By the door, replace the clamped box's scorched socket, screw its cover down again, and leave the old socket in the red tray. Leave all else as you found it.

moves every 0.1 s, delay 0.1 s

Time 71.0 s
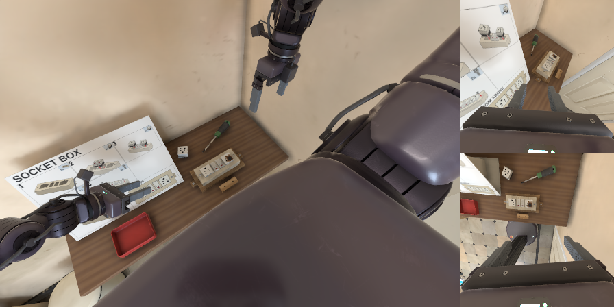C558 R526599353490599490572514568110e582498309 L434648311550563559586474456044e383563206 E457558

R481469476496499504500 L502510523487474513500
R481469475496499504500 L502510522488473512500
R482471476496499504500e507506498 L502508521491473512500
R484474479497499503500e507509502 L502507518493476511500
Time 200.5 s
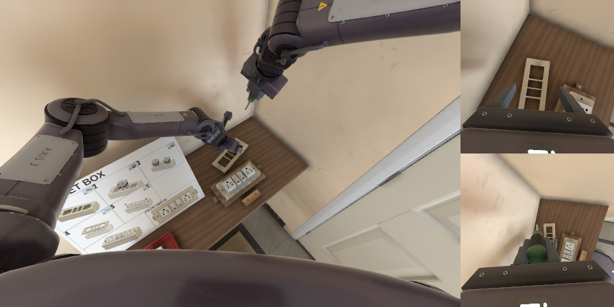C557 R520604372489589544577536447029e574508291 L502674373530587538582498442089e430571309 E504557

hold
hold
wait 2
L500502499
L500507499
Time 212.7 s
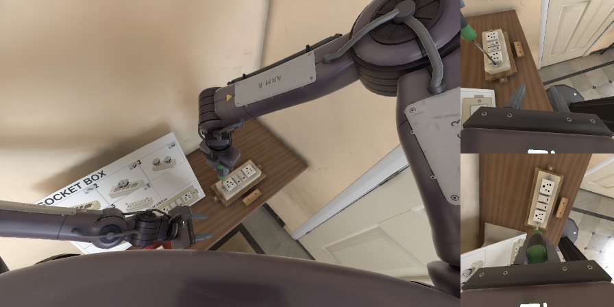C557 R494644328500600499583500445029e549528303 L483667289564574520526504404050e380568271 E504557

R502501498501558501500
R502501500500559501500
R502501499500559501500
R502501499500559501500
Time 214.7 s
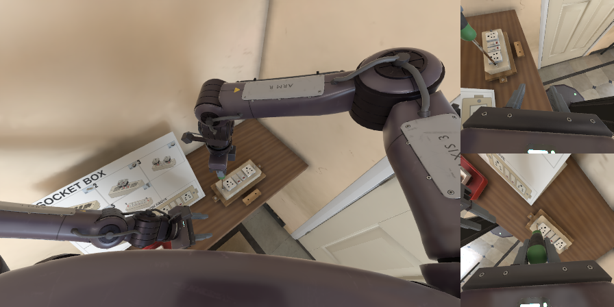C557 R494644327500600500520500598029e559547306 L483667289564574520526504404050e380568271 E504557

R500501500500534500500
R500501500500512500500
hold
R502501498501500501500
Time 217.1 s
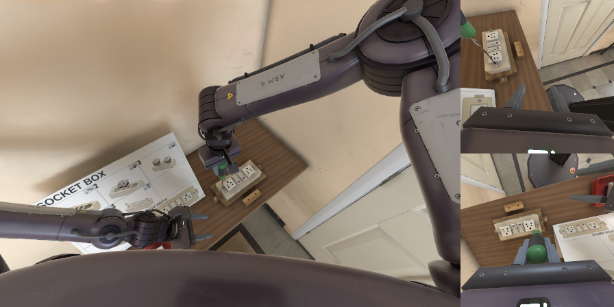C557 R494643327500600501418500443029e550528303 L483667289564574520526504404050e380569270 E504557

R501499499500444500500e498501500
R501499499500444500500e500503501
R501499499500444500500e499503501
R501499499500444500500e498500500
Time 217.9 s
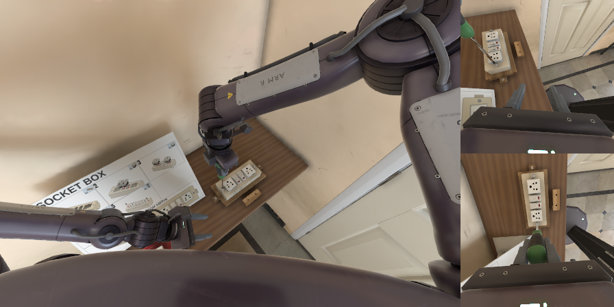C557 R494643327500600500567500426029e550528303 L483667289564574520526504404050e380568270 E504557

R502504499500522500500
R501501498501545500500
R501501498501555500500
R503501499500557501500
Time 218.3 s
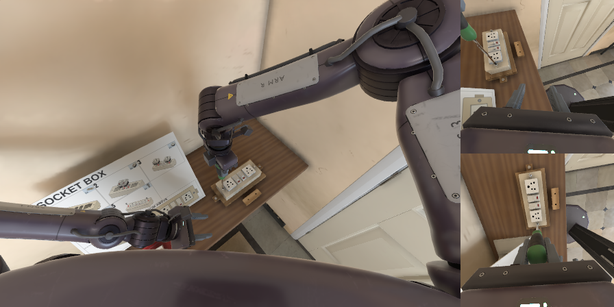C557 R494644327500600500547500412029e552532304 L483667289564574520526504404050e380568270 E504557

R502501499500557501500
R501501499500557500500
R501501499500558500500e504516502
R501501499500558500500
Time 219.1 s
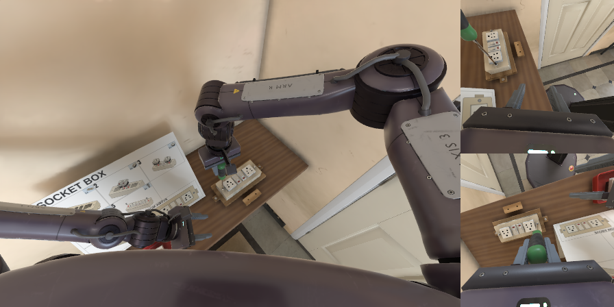C557 R494644327500600500406500466029e559547306 L483667289564574520526504404050e380568270 E504557

R501501498500558500500e497502500 Le500500501
R501501498500558500500e499501500
R500501498500557500500e498503501
R500501499500556500500e498503501
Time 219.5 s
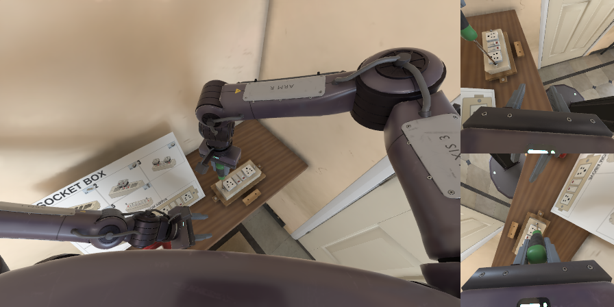C557 R494644327500600500413500549029e559547306 L483667289564574520526504404050e379568270 E504557

R501501499500556501500e501504501
R502501499500557501500e502501501
R502501499500557501500e499497500 Le500499501
R500501499500557500500e498502501
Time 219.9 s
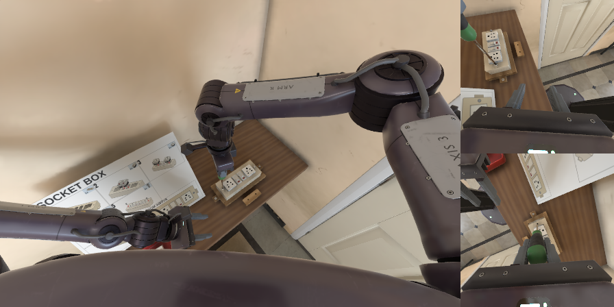C557 R494645327500600500480500598029e559548306 L483667289564574520526504404050e380568271 E504557

R500501497501557500500e499503500 L501500499
R500501498501553500500e500504501
R501501499500533501500
hold
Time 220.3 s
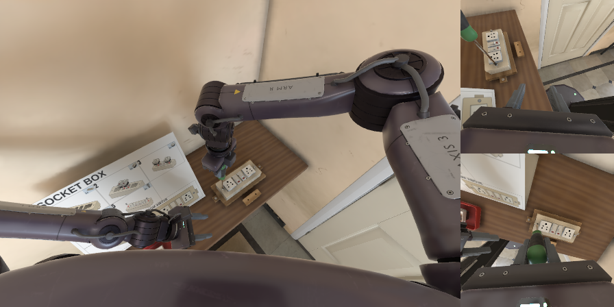C557 R494644327501600500559499581029e559548306 L483667289564574520526504404050e380568271 E504557

hold
R501501499
hold
R501498499e499496500
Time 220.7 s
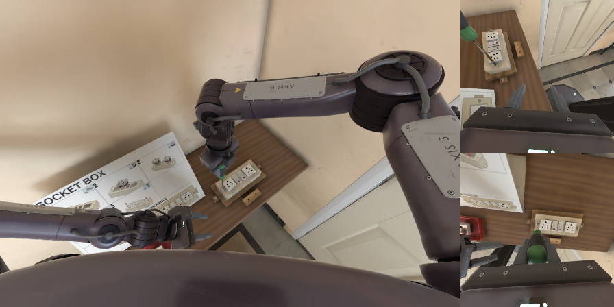C557 R494644327500600500567500574029e559548306 L483667289564574520526504404050e379568271 E504557

R500495499500496500500e496487500
R500494499500477500500e493480499
R501496497501455500500e494481499
R501498497501445500500e495487499
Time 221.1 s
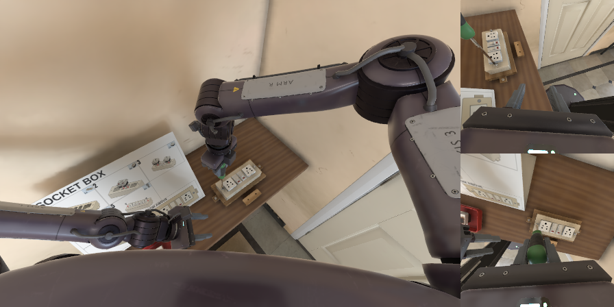C557 R494643327500600500547500588029e558543306 L483667289564574520526504404050e380568270 E504557

R502499500500444500500
R502500499500444500500
R501498500500444500500
R501499499500444500500e487482496
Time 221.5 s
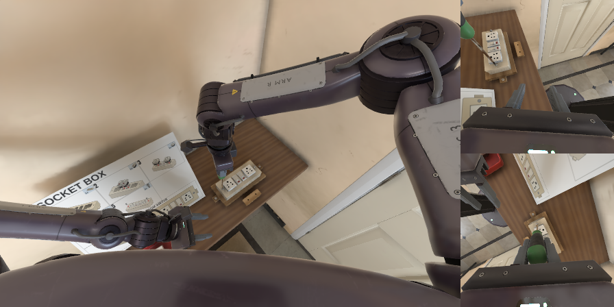C557 R494643327500600500464500593029e556538305 L483667289564574520526504404050e380568271 E504557

R501499499500444500500
R501499497501444500500
R501499497501444500500
R501499500500444500500e494495498
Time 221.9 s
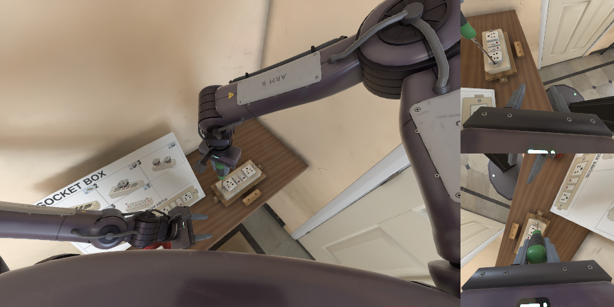C557 R494643327500600500406500534029e552530303 L483667289564574520526504404050e380568271 E504557

R501499500500444500500e500503501
R502499499500444500500e500502501
R501499499500443500500e499501500
R500499499500443500500e499501500
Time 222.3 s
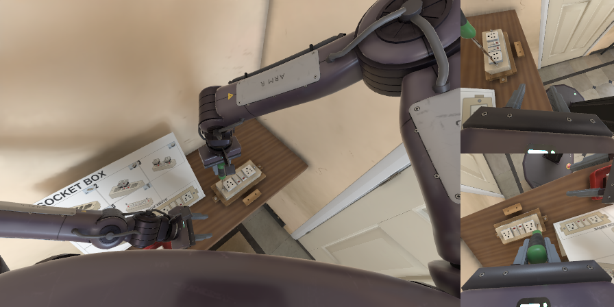C557 R494643327500600500412500452029e550529303 L483668289564574520526504404050e380569271 E504557

R501499499500444500500e498501500
R501499499500444500500e499500500
R501499499500444500500e500503501
R501499499500444500500e499501500
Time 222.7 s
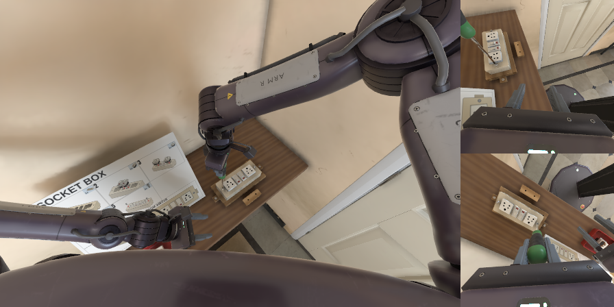C557 R494643327500600500479500402029e550528303 L483667289564574520526504404050e380568271 E504557

R501499499500444500500e499500500
R501499498500443500500e500501500
R501500498500447500500
R501503498500467500500e497501500
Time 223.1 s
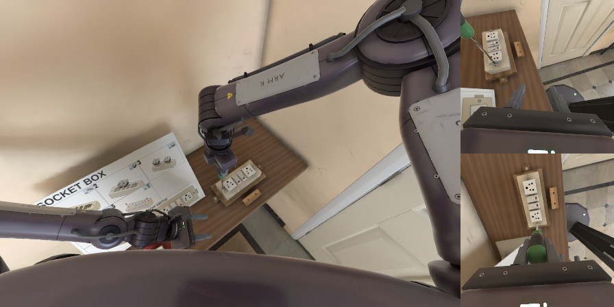C557 R494643327500600500560500420029e550528303 L483667289564574520526504404050e380568271 E504557

R501505499500493500500
R501504499500522500500e509519506
R501501498501545500500e512521506
R503501500500555501500
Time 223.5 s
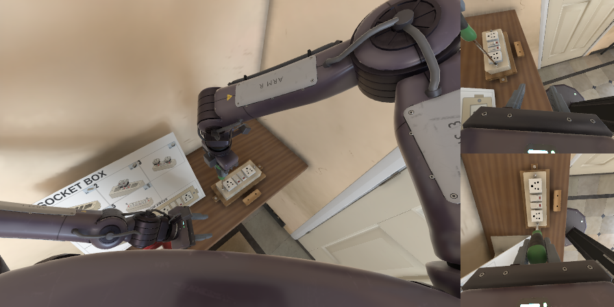C557 R494645327501600500556500417029e551531304 L483668289564574520526504404050e380569271 E504557

R502501499500557501500
R501501499500558500500
R501501499500557500500
R503501499500558501500e505515501
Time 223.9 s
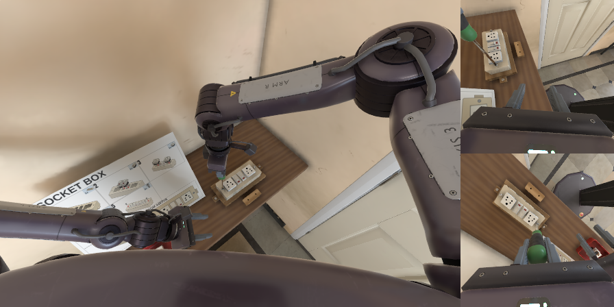C557 R494645327500600500475500403029e555539306 L483667289564574520526504404050e380568271 E504557

R503501499500558501500 Le500499501
R501501499500557500500
R501501498500557500500
R501501498500557500500e502511500
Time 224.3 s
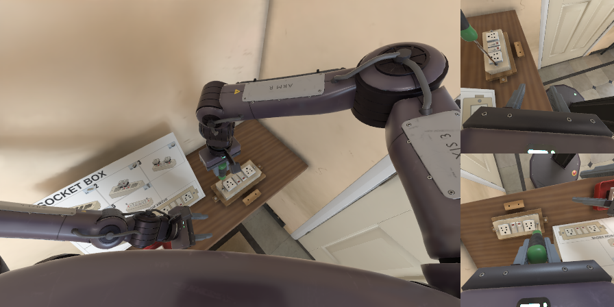C557 R494645328500600500410500456029e558545306 L483668289564574520526504404050e380568271 E504557

R501501498500557500500e499502501
R501501498500557500500e499502501
R501501498500557500500e499500501
R502501498500557501500e499502500 Le500500500
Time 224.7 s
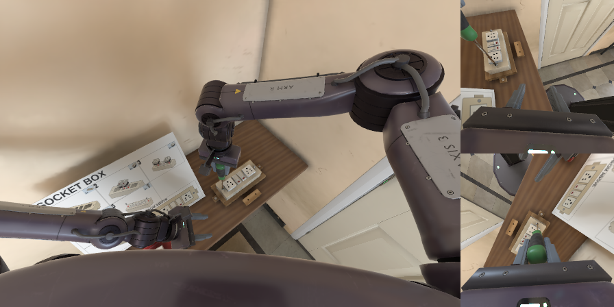C557 R494645327500600500408500539029e559548306 L483667289564574520526504404050e380568271 E504557

R502501498500556501500e499501500 Le500500500
R500501498500557500500e497499501
R500501498500557500500e497502500
R500501499500557500500e498502501
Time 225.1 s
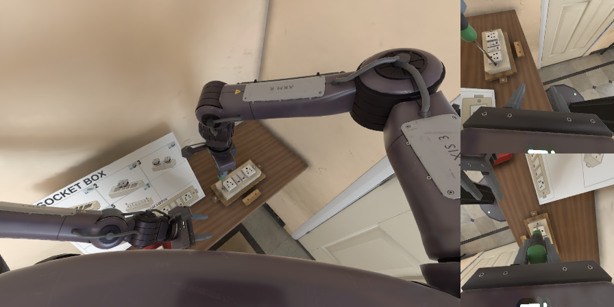C557 R494645327500600501470500595029e559547306 L483667289564574520526504404050e379569271 E504557

R501501499500557501500e500501500
R501501499500556501500e501502501
R501501499500552501500e501503501
R502501499500533501500
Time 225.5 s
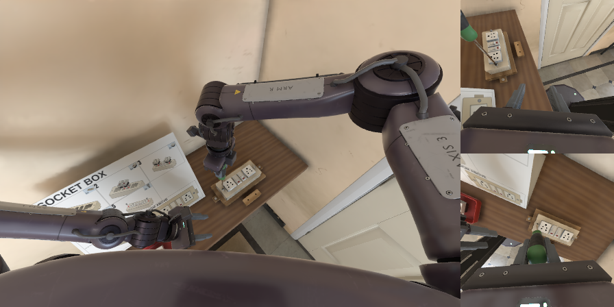C557 R494645327500600500551500586029e559548306 L483668289564574520526504404050e380568271 E504557

R500501499500512500500
hold
R500501499
hold
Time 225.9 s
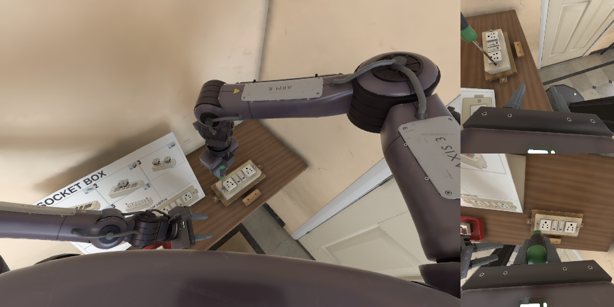C557 R494645327501600500567500574029e559549306 L483667289564574520526504404050e380569271 E504557

R501498499
R502495498501496501500
R502494498501476501500e500486500
R501496499500455500500
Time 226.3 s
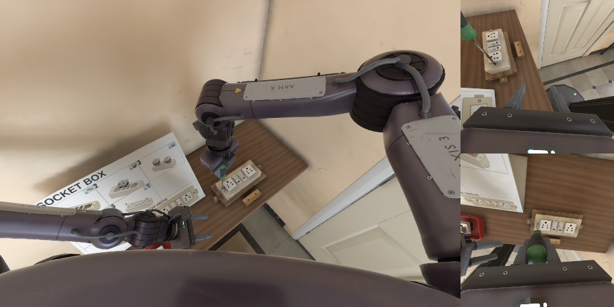C557 R494644327500600500562500578029e560548306 L483668289564574520526504404050e380569270 E504557

R500498499500445500500
R500500498500444500500
R501499498501444500500e491481497
R502499498501444500500
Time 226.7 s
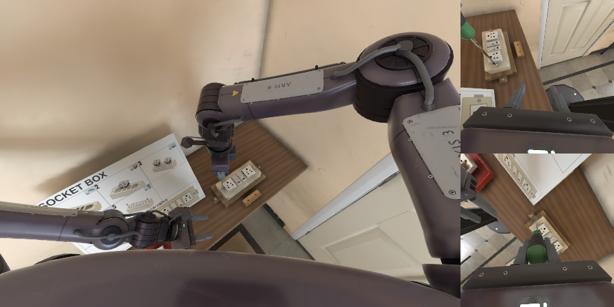C557 R494645327500600500485500599029e557542306 L483669289564574520526504404050e380569271 E504557

R502498499500444500500
R502498500500444500500
R502499500500443500500e486482495
R501499498501444500500
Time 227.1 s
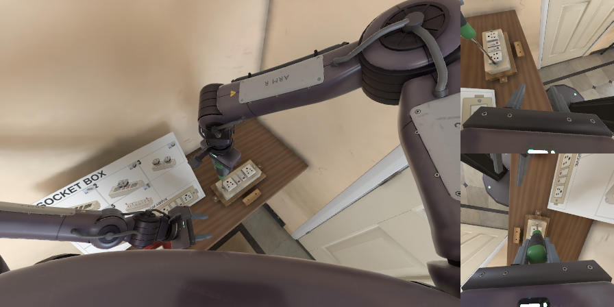C557 R494643327500600500415500553029e554533304 L483667289564574520526504404050e380568270 E504557

R501499498501444500500e493494498
R501499499500444500500e497501500
R501499499500444500500e499503501
R501499499500444500500e499503501
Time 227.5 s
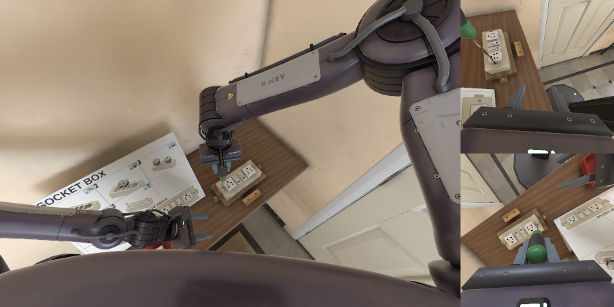C557 R494643327500600500404500471029e551528303 L483667289564574520526504404050e380568271 E504557

R501499499500444500500e497501500
R500499499500444500500e497499499
R501499498501443500500e499501500
R502499497501443500500e501503501
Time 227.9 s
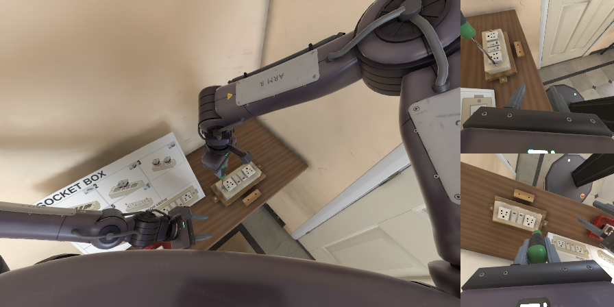C557 R494643327500600500459500409029e550528303 L483667289564574520526504404050e380568270 E504557

R501499499500444500500e499503501
R501499500499444500500e497501500
R501500499500443500500e498501500
R501500498501447500500e500503501
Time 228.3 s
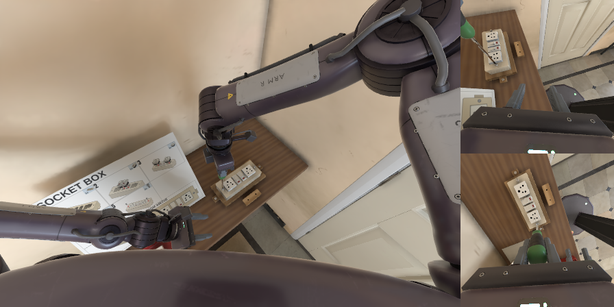C557 R494643327500600500542500409029e550528303 L483668289564574520526504404050e380569270 E504557

R501502499500468500500
R501505498500493500500
R501504498500522500500
R501501499500545500500
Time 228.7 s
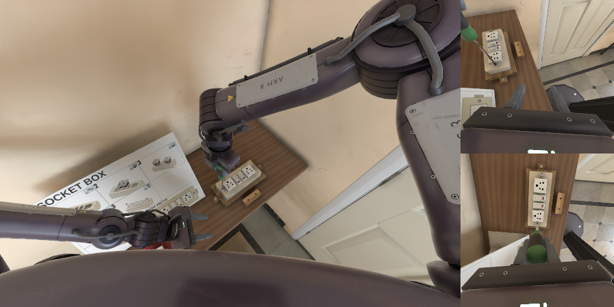C557 R494645327500600500569500428029e550530303 L483668289564574520526504404050e380569271 E504557

R501501499500555500500
R502501499500557501500
R502501499500557501500
R502501499500557501500
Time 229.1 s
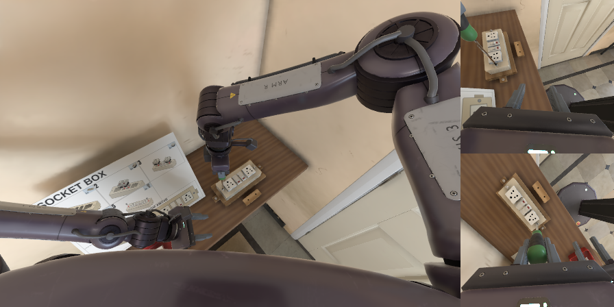C557 R494645327500600500496500400029e555537305 L483668289564574520526504404050e380569271 E504557

R501501499500558500500e506517502
R501501499500558500500
R501501499500557500500
R502501498500557501500e505516501 Le500500500
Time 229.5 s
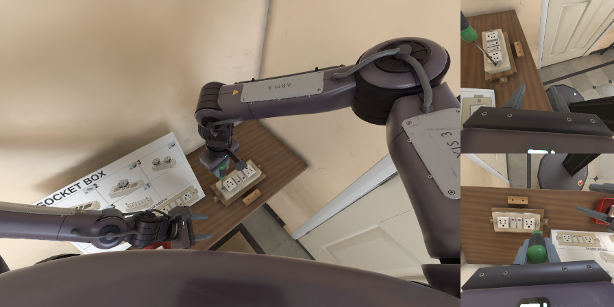C557 R494645327500600500429500430029e558544306 L483667289564574520526504404050e380568271 E504557

R502501498500557501500e502507500 Le500500500
R502501498500558501500e499503500 Le500500500
R500501498500558500500e497503500
R500501498500557500500e498502501
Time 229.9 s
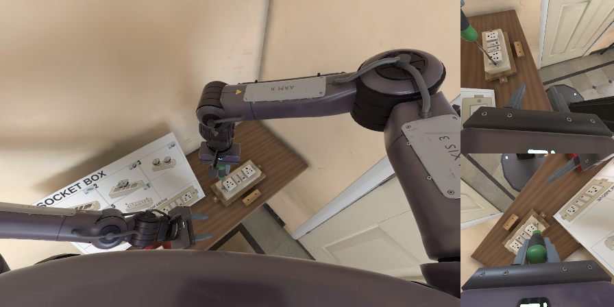C557 R494645327500600501402500519029e559548306 L483668289564574520526504404050e379569270 E504557

R500501498500557500500e498501500 Le501499503
R501501498500558501500e500500500
R501501498500557501500e500500501
R501501499500557501500e500502501
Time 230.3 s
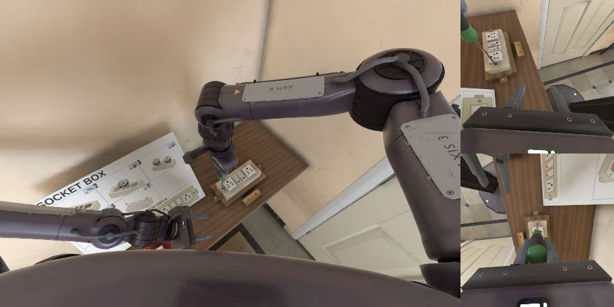C557 R494645327500600501450500587029e559547306 L483667289564574520526504404050e380568271 E504557

R501501500499557501500e499501500
R501501499500557501500e500504500 Le501501501
R500501499500557500500e499503501
R500501499500553500500e499504501
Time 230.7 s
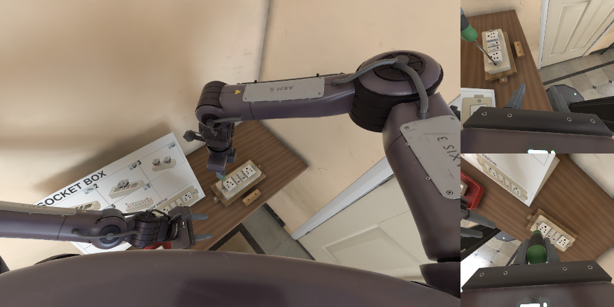C557 R494645327500600500532500595029e559548306 L483667289564574520526504404050e380568271 E504557

R502501499500534501500
R502501499
hold
hold
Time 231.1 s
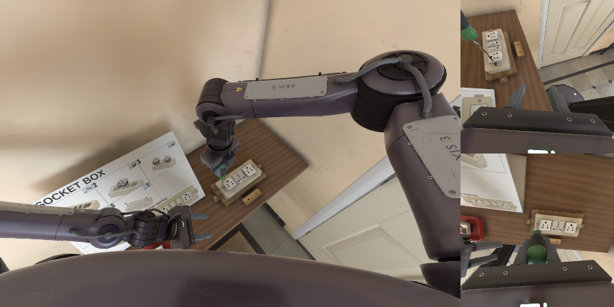C557 R494644327500600500567500574029e560548306 L483666289564574520526504404050e379568270 E504557

R501498499
R500495498501497500500e497488500
R500494498501477500500e492479499
R501496499500455500500e492481499
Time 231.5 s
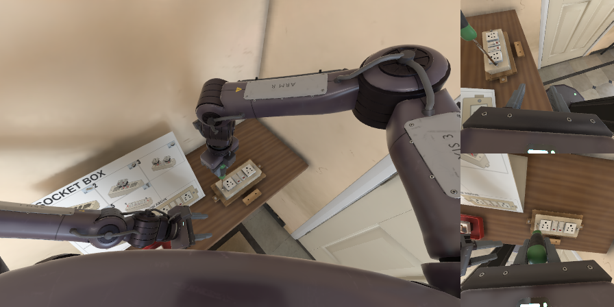C557 R494643327500600500566500576029e560546306 L483667289564574520526504404050e379568270 E504557

R501498499500445500500e494488499
R501499498501444500500
R502500498501444500500
R501499500500444500500e490484497
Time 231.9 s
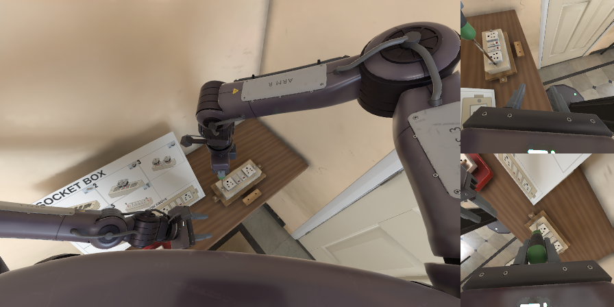C557 R494643327500600500485500599029e557539306 L483667289564574520526504404050e380568271 E504557

R501499499500444500500
R501498498501444500500
R501498498501444500500e485481494
R502499499500444500500e486485495
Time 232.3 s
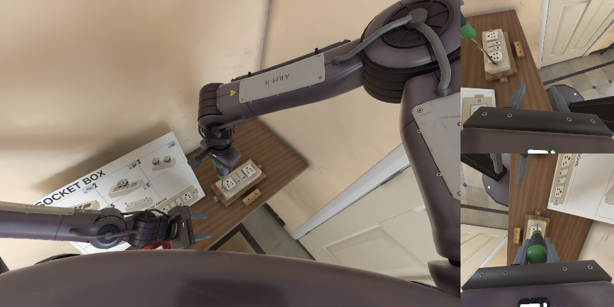C557 R494642327500600500416499554029e554532304 L483666289564574520526504404050e379568270 E504557

R502499500500444500500e493495498
R500499500500443500500e498501500
R502499498501444500500e499504501
R501499498501444500500e499501500
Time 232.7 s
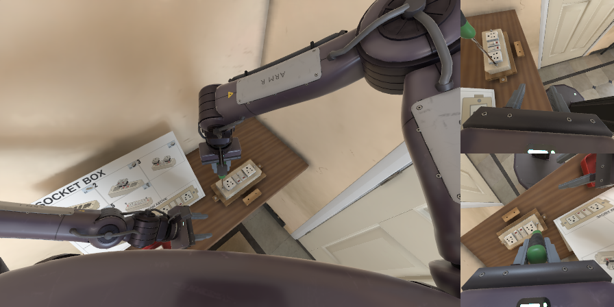C557 R494642327500600500404500471029e550528303 L483666289564574520526504404050e379568270 E504557

R500499499500444500500e498501500
R501499499500444500500e499503501
R501499499500444500500e499500500
R501499499500443500500e498501500
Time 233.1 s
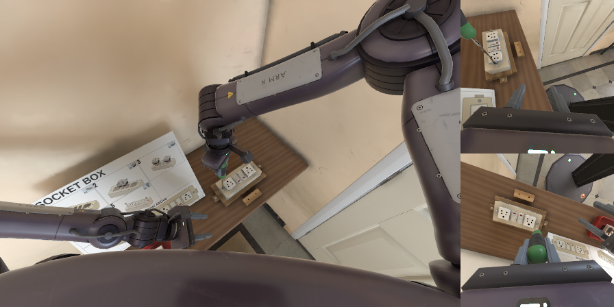C557 R494642327500600500459500409029e551528303 L483666289564574520526504404050e379568270 E504557

R501499499500443500500e498501500
R501499499500444500500e499501500
R501499499500444500500e500503501
R501500499500448500500
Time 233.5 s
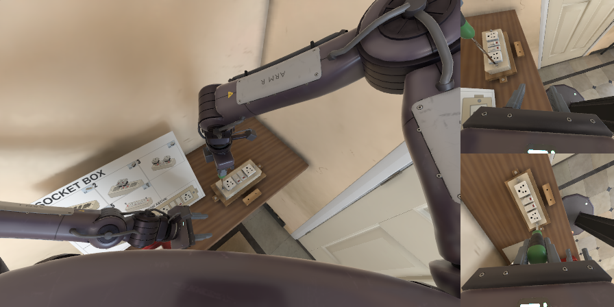C557 R494642327500600500542500409029e550527303 L483666289564574520526504404050e379568270 E504557

R501503499500467500500
R502505498500492500500
R501504498500522500500
R501501498501545500500
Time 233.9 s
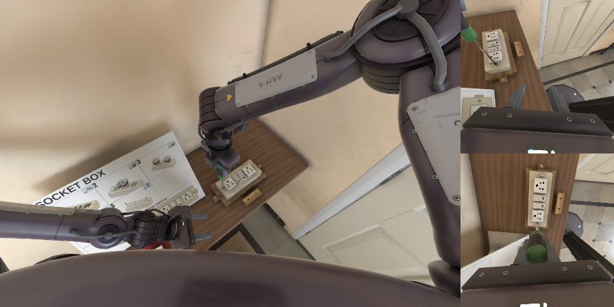C557 R494644327500600500569500428029e549527303 L483666289564574520526504404050e380568270 E504557

R501501498501555500500
R502501499500557501500
R502501499500557501500
R502501499500557501500
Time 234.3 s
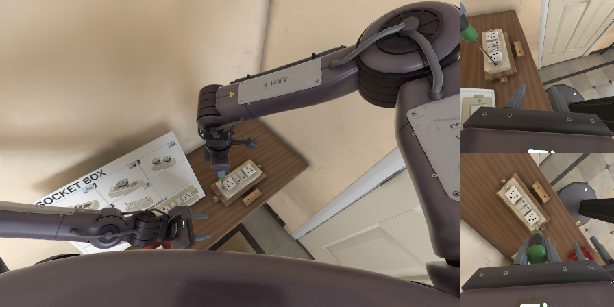C557 R494644327500600500496500400029e554534305 L483666289564574520526504404050e380568271 E504557

R501501499500557500500
R501501499500557500500e504516502
R501501499500558500500
R502501499500558501500
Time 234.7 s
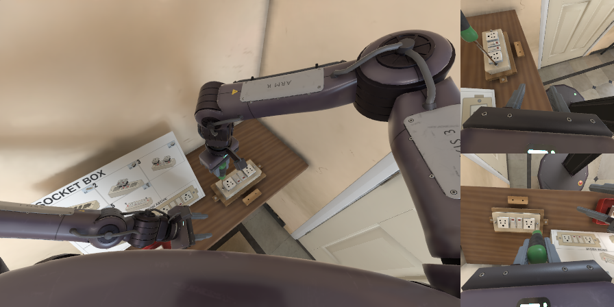C557 R494644327500600500422500438029e557542306 L483666289564574520526504404050e379568270 E504557

R502501499500557501500e506515501
R502501498500557501500e501506500 Le500499501
R501501498500557500500e498502500
R500501498500557500500e499503501
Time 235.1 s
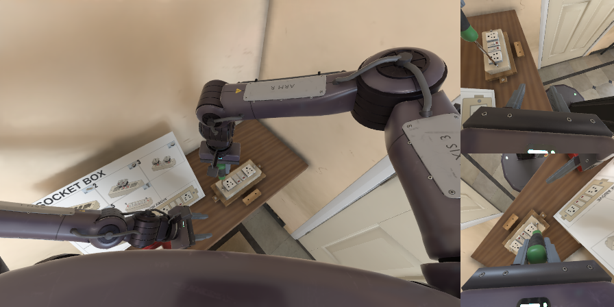C557 R494644327500600500402500518029e559547306 L483667289564574520526504404050e379568271 E504557

R500501498500557500500e497500500
R501501498500557501500e498501500 Le500499501
R501501499500557501500e499502500 Le500500501
R501501499500557501500e499501500 Le500500502
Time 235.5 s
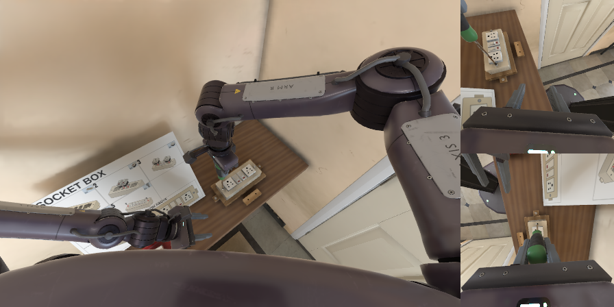C557 R494644327500600501450500586029e559547306 L483667289564574520526504404050e380568271 E504557

R501501499500558501500e499503500 Le501500502
R501501499500558501500e499502500 Le500500500
R500501499500557500500e499504501
R500501499500553500500e499500501
